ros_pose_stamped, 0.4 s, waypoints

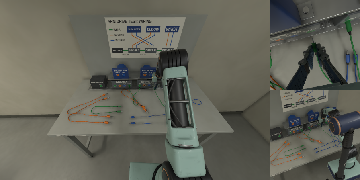R 703 -22 63, 26 1 -97, 7 -100 0, 12. Base. Camera 3 139 663, 74 3 -67, 4 -100 0
pose: {position: {x: 0.7031, y: -0.0224, z: 0.0628}, orientation: {x: -0.991, y: -0.033, z: -0.130, w: 0.002}}
gripper: {position: 0.0115}
base: {forward: 0.0000, left: 0.0000, turn_left: 0.000}

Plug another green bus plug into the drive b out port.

pose: {position: {x: 0.7041, y: -0.0228, z: 0.0603}, orientation: {x: -0.991, y: -0.033, z: -0.132, w: 0.005}}
gripper: {position: 0.0000}
base: {forward: 0.0000, left: -0.0002, turn_left: 0.000}
